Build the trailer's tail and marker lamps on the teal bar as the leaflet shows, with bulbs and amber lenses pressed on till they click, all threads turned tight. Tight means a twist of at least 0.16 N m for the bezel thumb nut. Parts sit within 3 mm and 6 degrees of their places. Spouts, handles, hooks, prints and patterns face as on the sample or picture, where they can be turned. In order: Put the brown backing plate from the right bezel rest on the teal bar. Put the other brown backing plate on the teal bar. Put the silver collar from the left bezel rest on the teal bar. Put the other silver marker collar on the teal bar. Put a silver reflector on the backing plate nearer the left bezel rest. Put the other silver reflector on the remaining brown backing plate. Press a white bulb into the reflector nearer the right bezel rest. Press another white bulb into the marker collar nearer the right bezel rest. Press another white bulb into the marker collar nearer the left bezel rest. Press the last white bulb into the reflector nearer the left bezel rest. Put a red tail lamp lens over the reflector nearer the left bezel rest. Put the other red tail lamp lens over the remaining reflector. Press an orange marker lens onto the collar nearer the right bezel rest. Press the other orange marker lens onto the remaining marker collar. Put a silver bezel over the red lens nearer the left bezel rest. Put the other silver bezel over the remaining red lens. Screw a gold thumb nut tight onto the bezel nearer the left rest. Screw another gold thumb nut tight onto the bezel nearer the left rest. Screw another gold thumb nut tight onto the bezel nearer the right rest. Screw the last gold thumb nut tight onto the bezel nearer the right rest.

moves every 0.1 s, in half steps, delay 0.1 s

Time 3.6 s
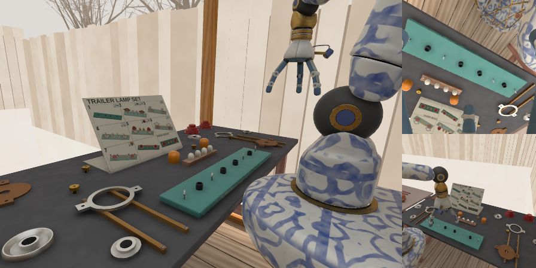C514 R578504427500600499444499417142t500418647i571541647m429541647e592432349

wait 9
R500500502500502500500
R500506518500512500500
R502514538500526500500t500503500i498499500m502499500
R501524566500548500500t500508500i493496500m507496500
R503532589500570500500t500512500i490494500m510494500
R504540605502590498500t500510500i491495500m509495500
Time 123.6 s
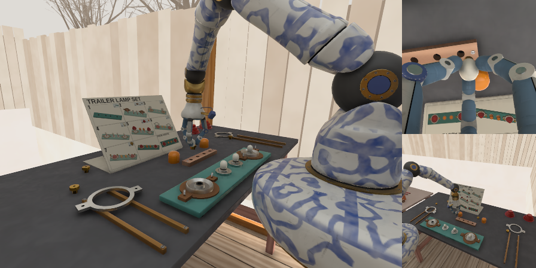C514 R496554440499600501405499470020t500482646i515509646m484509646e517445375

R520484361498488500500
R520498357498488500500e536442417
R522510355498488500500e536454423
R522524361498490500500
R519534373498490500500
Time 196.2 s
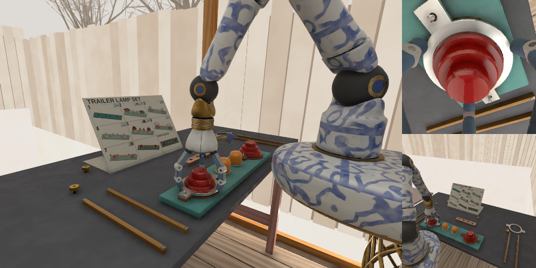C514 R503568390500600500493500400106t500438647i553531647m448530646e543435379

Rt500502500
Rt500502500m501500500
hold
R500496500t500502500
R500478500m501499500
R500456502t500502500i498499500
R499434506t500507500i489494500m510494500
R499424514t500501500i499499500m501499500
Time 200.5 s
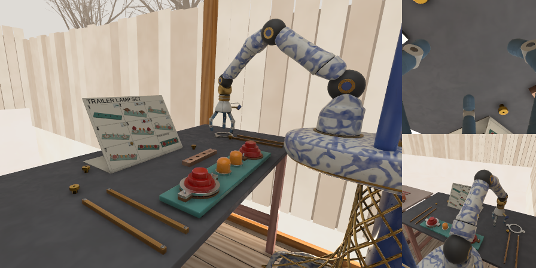C514 R535560538500600500475500403100t500442647i550529647m450529646e575450487

B503468500
B502477500
B501487500
hold
hold
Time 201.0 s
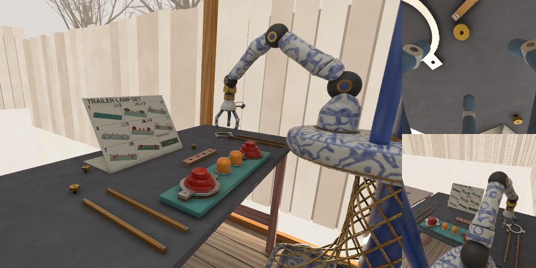C514 R541560550500600500475500403100t500442647i550529647m450529646e580450496

hold
hold
R499494526
R500492558500498500500
R501498597500496500500
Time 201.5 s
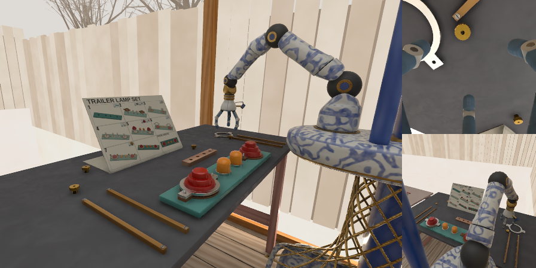C514 R541559553500600500475500403100t500442647i550529647m450529646e580452499

R500508619500494500500
R500518606
R500520576
R500512538502498500500
hold
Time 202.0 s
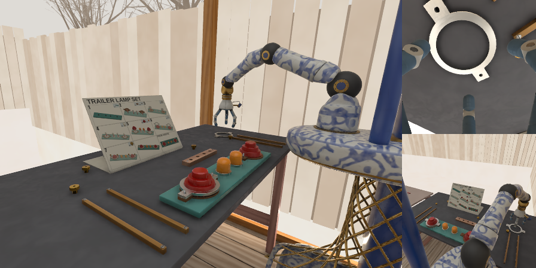C514 R541562577501600499478499402100t500442647i550529647m450529646e581469514

hold
R500500500
hold
hold
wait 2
R498520498
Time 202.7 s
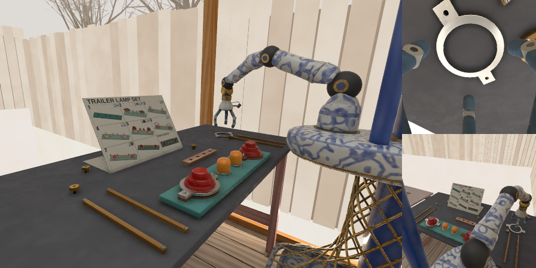C514 R541563578500600500479500402100t500442647i550529647m450529646e581469514

R498540498
R496552498
R498552496500500502500
R498544496
R500530498
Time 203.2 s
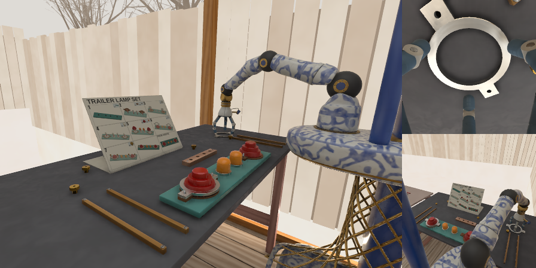C514 R540575577500600500479500402100t500442647i550529647m450529646e579475516

R500514502500500500500
R502508500
hold
hold
Rt500508500i495497500m505497500
Rt500513500i490494500m510494500
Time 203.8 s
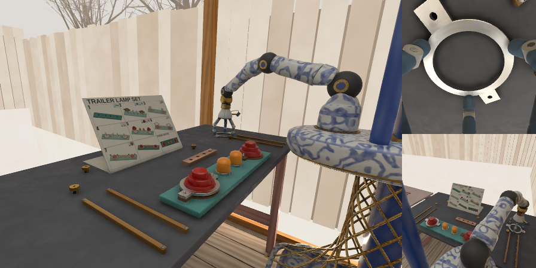C514 R540576577500600500479500402099t500443646i550529646m450529646e579476516

Rt500513500i489494500m511493500
Rt500499500i489494500m501499500
Rt500505500m511493500
Rt500513499i480489498m521488498
Rt500521497i472484495m530483495
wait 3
R500486500e495492491
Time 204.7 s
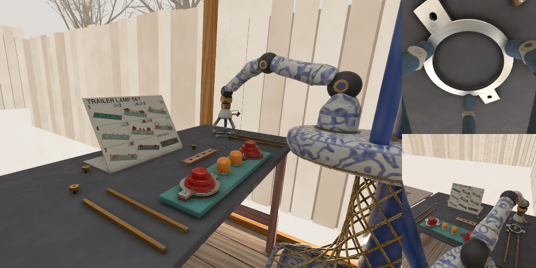C514 R540576577500600499479499402093t500447646i548527646m451528646e579476516

R500464498
R501442486
R507432471500498500500
R510440437
R513450405500496500500
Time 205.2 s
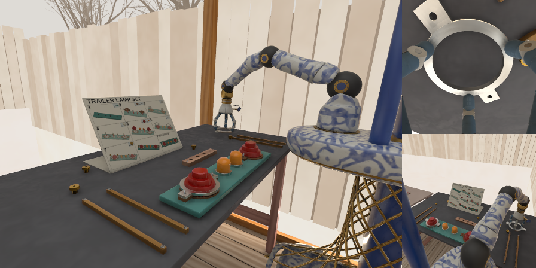C514 R541564572500600500479500402093t500446646i548527646m452528646e580462509

R516454383
R519456373500496498500
R521460371498494498500
R521462369498494500500e526428418
R521468369498494500500
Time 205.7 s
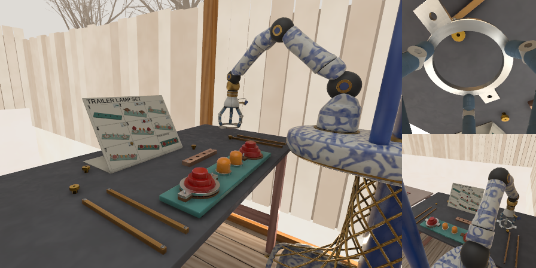C514 R545553541499600500483500401093t500446646i548527646m452528646e586438488

R519474367498494498500
R519482365498494498500
R519488365498494500500
R520494363498494500500
R521500365498494498500
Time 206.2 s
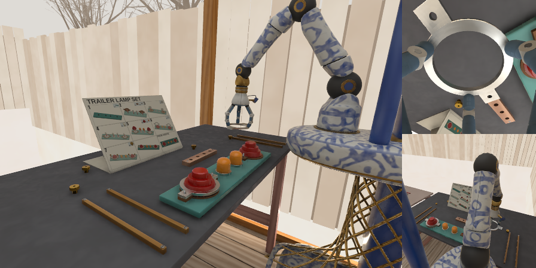C514 R551548506498600500488500401093t500446646i548527646m452528646e597426470

R521506365498494498500
R519510369498496500500
R517514385498496500500
R513520407
R508530444
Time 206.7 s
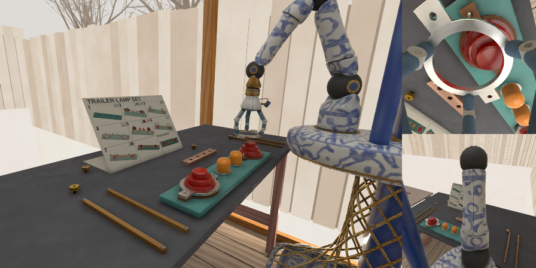C514 R556551474499600500492500400093t500446646i548527646m452528646e602423458

R504536476e471514487
R503524494
R500508498
hold
hold
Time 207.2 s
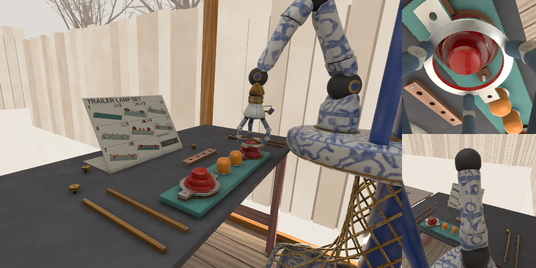C514 R556557468499600500492500400093t500446646i548527646m452528646e598425457

hold
R500500504
R499500506
R499500506
R499500506
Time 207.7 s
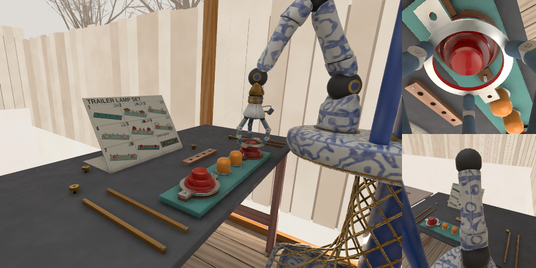C514 R556557469499600500493500400093t500446646i548527646m452528646e597425457

R500504504
R500510502
R500512500
R500510500
R502510500
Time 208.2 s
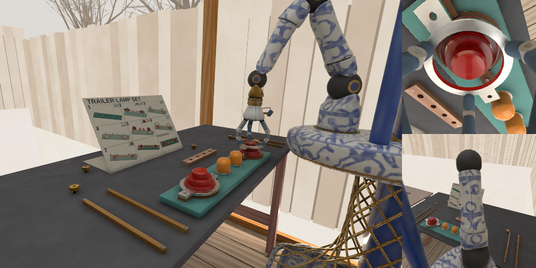C514 R556559470499600500493500400093t500446646i548527646m452528646e595426458

R502510500
R500510500
R500510500
R500510500
R500510500
